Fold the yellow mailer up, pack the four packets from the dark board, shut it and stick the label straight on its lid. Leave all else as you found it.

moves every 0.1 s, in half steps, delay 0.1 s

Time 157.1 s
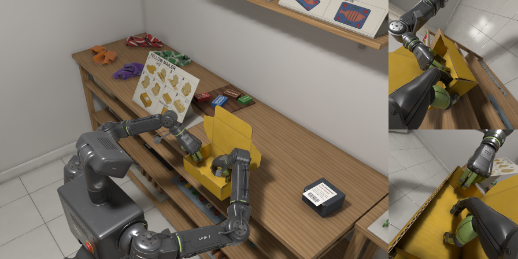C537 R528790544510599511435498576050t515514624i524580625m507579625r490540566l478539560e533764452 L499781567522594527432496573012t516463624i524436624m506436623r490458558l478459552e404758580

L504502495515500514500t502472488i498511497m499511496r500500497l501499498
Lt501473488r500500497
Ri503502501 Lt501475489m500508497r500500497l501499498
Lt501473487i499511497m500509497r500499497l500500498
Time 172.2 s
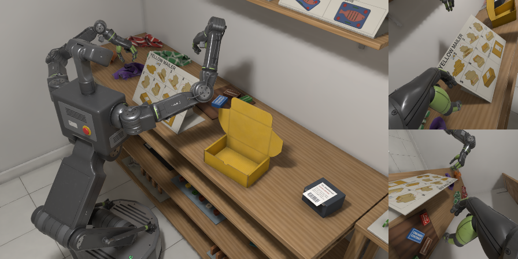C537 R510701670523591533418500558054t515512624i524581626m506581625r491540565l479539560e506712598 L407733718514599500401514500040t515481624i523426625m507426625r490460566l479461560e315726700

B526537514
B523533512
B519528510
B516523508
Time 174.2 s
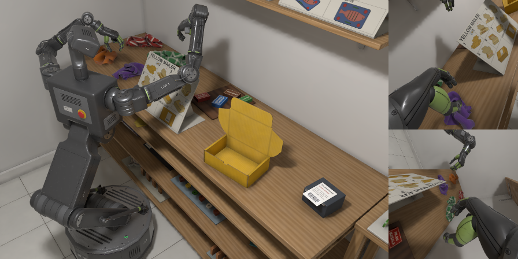C537 R492701706521591535415500552054t515512624i524581626m506581625r491540565l479539560e492712633 L387733747514599501401514494040t515481624i523426625m507426625r490460566l479461560e296726724

hold
hold
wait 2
R518526476501500503500t500495500i500506500m500506500
R542552455503498503500i500505500
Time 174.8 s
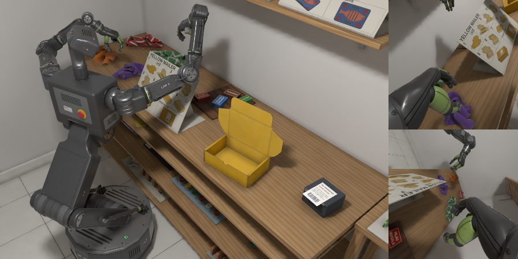C537 R492701706521591534415500552054t515512624i524581626m506581625r491540565l479539560e492712633 L387733747514599501401514494040t515481624i523426625m507426625r490460566l479461560e296726724

R573556444503498505500t500493500i500507500m500507500
R595548443503498505500m500504500
R605550450t501494500i500506500m500505500
R601556461t501495500i500505500m500505500
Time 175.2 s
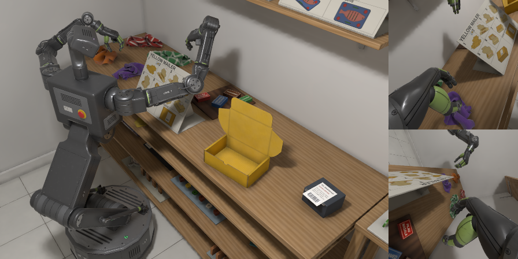C537 R507712695518591537414496551067t514506624i524588626m507588625r491540565l479539560e498721623 L387733747514599501401514494040t515481624i523426625m507426625r490460566l479461560e296726724

R587572472
R574590480499500497500t500498500
R557606485499502497500
R544614489499502496500e506552470
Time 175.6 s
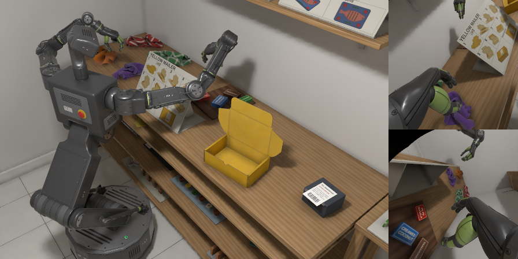C537 R527729689518591537414496551077t515501624i524593626m507593625r491540565l479539560e500726618 L387733747514599501401514493040t515481624i523426625m507426625r490460566l479461560e296726724

R530618491499502496500e506552468
R521616494499502497500e500552473
R512608496499502497500e499548479
R507590498499502497500
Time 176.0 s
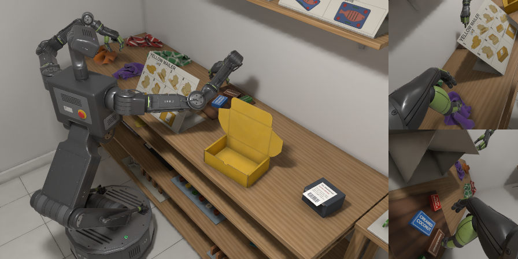C537 R535755687520591535415498552077t515501624i524593626m507593625r491540565l479539560e501737611 L387733747514599501401514494040t515481624i523426625m507426625r490460566l479461560e296727724

R501552498
hold
hold
hold
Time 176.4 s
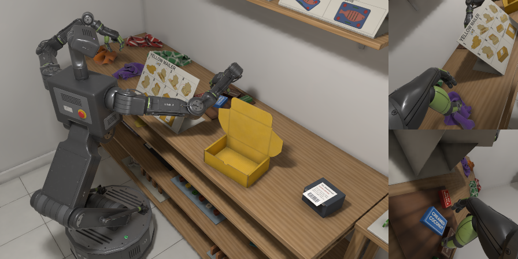C537 R536768687521591535415499553077t515501624i524593626m507593625r491540565l479539560e500743609 L387733747514599501401514494040t515481624i523426625m507426625r490460566l479461560e296726724

hold
R498498499
R497498501
R495498503
hold
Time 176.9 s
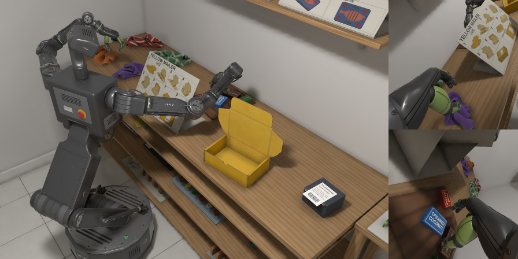C537 R536768687521591535415499553077t515501624i524593626m507593625r491540565l479539560e500743609 L387733747514599501401514494040t515481624i523426625m507426625r490460566l479461560e296726724

hold
hold
R494526504
R491556510
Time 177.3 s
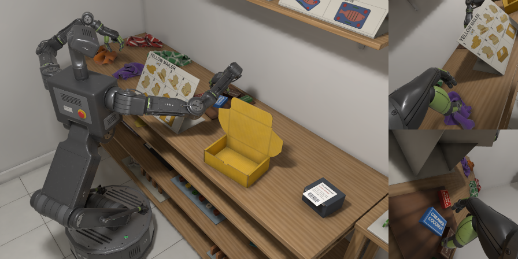C537 R535768687521591535415500553077t515501624i524593626m507593625r491540565l479539560e500743609 L387733747514599501401514494040t515481624i523426625m507426625r490460566l479461560e296726724

R491570508
R494564504t500503500i500497500m500497500
R496550501t500505500i500499500l500500499
R496534499t500503500i500497500l501500500
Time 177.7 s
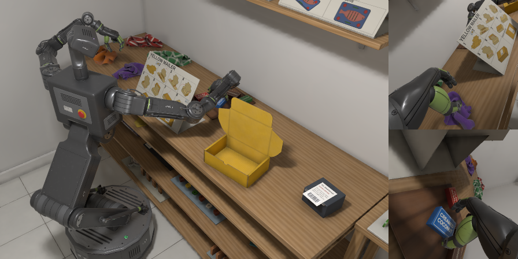C537 R534781689521591535415499553077t515501624i524592626m507593625r491540565l479539560e499749608 L387733747514599501401514494040t515481624i523426625m507426625r490460566l479461560e296726724

R499516497t500506500i500498500m500497500l500500499
R498504499t500499500i500499500m500499500l500500501
hold
Rt500505500i500495500m500494500
